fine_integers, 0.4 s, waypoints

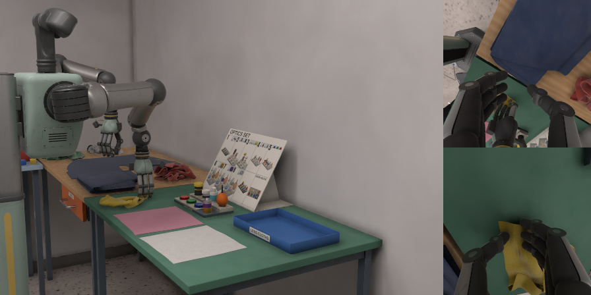R 445 131 20, -1 -7 -100, -13 -99 7, 19, tips 0 -22 145, 23 14 147, 0 14 147, -23 15 147. L 376 314 173, 0 0 -100, 87 49 0, 34, tips 0 27 145, 23 -25 147, 0 -25 146, -23 -25 147. Base. Camera -323 -1808 566, 50 85 -17, 86 -51 0
44514,13130,2035,30650,-2010,-71,1851,0,-2240,14510,2303,1378,14687,0,1381,14655,-2303,1485,14688,37552,31423,17324,-15810,-27143,-26,3358,0,2674,14515,2303,-2474,14665,0,-2454,14648,-2303,-2466,14650,0,0,0

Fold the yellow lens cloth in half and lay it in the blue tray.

44476,12613,1753,30576,-2021,-77,1161,0,-2219,14482,2303,453,14696,0,597,14660,-2303,585,14703,37566,31403,17327,-15809,-27140,-25,3405,0,2706,14502,2303,-2483,14659,0,-2523,14643,-2303,-2475,14645,0,-5,-2
